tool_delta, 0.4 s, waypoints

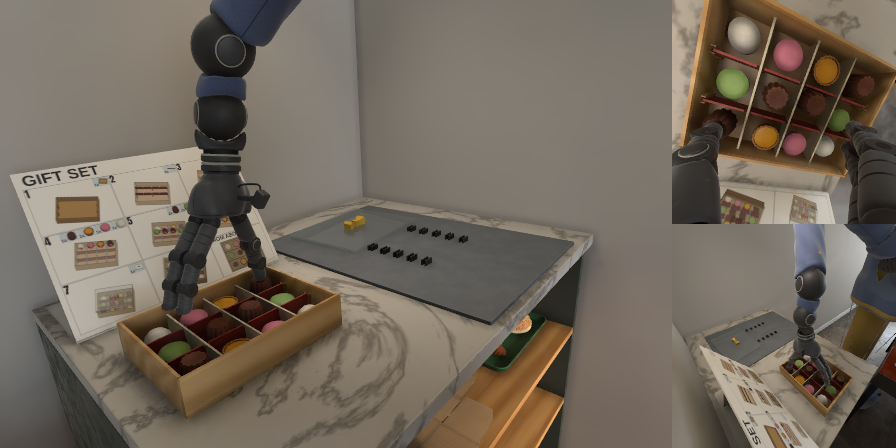R -201 284 612, -10 98 -15, -47 -17 -86, 152, tips 0 -93 177, 15 91 178, -15 90 179. Base. Camera 1225, -2 30 95, 100 6 0

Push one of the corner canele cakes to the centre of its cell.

R501502488497500501500t500503501i500499500m500499500 B500500500
